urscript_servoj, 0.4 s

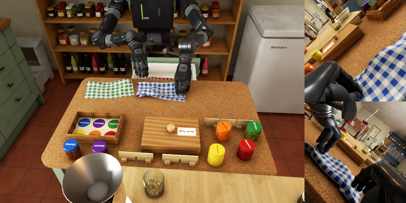R joints 73 17 -59 88 20 -59 44, 673 19 902, 44 16 -88, 83 31 47, 36, tips 15 21 124, 21 72 125, 4 72 125, -13 73 122, -28 76 109. L joints 84 23 -57 54 49 -58 19, 769 196 875, 17 -2 -99, -98 14 -17, 0, tips 14 -47 123, 20 -52 126, 5 -49 124, -13 -47 122, -27 -49 109. Torso joints 190. Base. Camera 1665 186 1590, -75 -10 -66, -11 99 -3
servoj([1.2732, 0.2892, -1.0365, 1.5411, 0.3551, -1.0339, 0.7764]) # right
rq_move(160) # right
set_thumb([0.015, 0.021, 0.124]) # right
set_index([0.021, 0.072, 0.125]) # right
set_middle([0.004, 0.072, 0.125]) # right
set_ring([-0.013, 0.073, 0.122]) # right
set_little([-0.028, 0.076, 0.109]) # right
servoj([1.4681, 0.3954, -1.0018, 0.9373, 0.8472, -1.0048, 0.3243]) # left
rq_move(255) # left
set_thumb([0.014, -0.047, 0.123]) # left
set_index([0.020, -0.052, 0.126]) # left
set_middle([0.005, -0.049, 0.124]) # left
set_ring([-0.013, -0.047, 0.122]) # left
set_little([-0.027, -0.049, 0.109]) # left
set_torso([0.190])
set_base([0.000, 0.000, 0.0000])

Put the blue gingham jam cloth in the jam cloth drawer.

servoj([1.2737, 0.2894, -1.0363, 1.5422, 0.3552, -1.0347, 0.7765]) # right
set_ring([-0.013, 0.074, 0.122]) # right
set_little([-0.028, 0.075, 0.109]) # right
servoj([1.4873, 0.3587, -0.9986, 0.8594, 0.8575, -0.9822, 0.2870]) # left
set_thumb([0.019, -0.073, 0.109]) # left
set_index([0.019, -0.033, 0.117]) # left
set_middle([0.005, -0.043, 0.121]) # left
set_little([-0.028, -0.049, 0.109]) # left
set_base([0.000, 0.000, -0.0001])
